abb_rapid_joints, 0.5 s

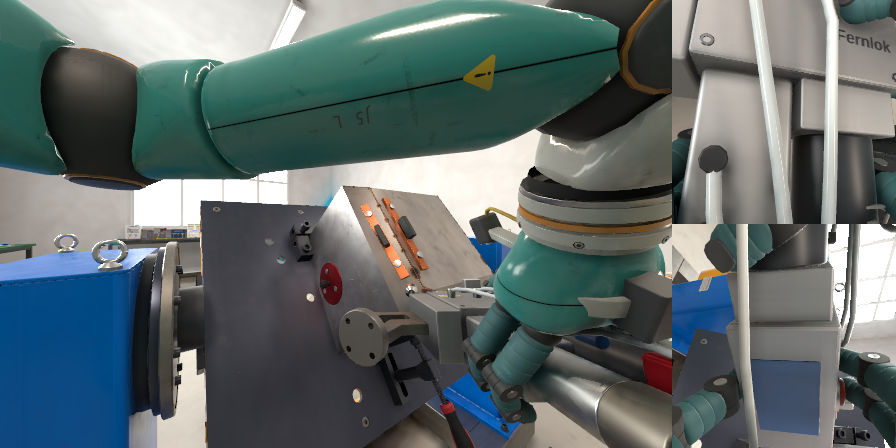R joints 92 77 -115 90 25 58 55, 483 -198 976, 12 97 -23, 13 21 97, 54, tips 0 -29 146, 12 39 146, -12 45 146. L joints 99 15 -73 102 -120 84 25, 397 -168 966, 41 -24 -88, 6 -96 29, 71, tips 0 51 144, 12 -39 146, -12 -35 145. Torso joints 473. Base. Head 3 0. Camera 199 4 1097, 100 5 0, 5 -100 0
T_ROB_R: MoveAbsJ [91.9,77.1,-115.4,89.9,24.7,57.9,55.3], vmax, fine, tool0;
T_ROB_R: g_MoveTo 54.2;
T_ROB_R: Set_thumb [0.0,-29.1,145.7];
T_ROB_R: Set_index [11.5,39.0,146.1];
T_ROB_R: Set_middle [-11.5,45.4,146.1];
T_ROB_L: MoveAbsJ [99.0,15.4,-73.3,102.4,-120.4,83.9,24.9], vmax, fine, tool0;
T_ROB_L: g_MoveTo 70.9;
T_ROB_L: Set_thumb [0.0,51.0,144.3];
T_ROB_L: Set_index [11.5,-38.8,145.9];
T_ROB_L: Set_middle [-11.5,-35.2,144.9];
Set_torso [472.6];
Set_base [0.0,0.0,0.0];
Set_head [2.9,-0.1];

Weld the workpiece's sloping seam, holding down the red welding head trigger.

T_ROB_R: MoveAbsJ [91.2,76.2,-115.1,88.8,25.2,58.1,55.1], vmax, fine, tool0;
T_ROB_R: g_MoveTo 39.4;
T_ROB_R: Set_thumb [0.0,-2.9,137.2];
T_ROB_R: Set_index [11.5,15.5,141.4];
T_ROB_R: Set_middle [-11.5,28.5,143.7];
T_ROB_L: MoveAbsJ [99.2,15.4,-73.1,101.8,-119.9,84.1,24.2], vmax, fine, tool0;
T_ROB_L: g_MoveTo 56.1;
T_ROB_L: Set_thumb [0.0,22.5,141.7];
T_ROB_L: Set_index [11.5,-15.9,142.3];
T_ROB_L: Set_middle [-11.5,-14.9,142.0];
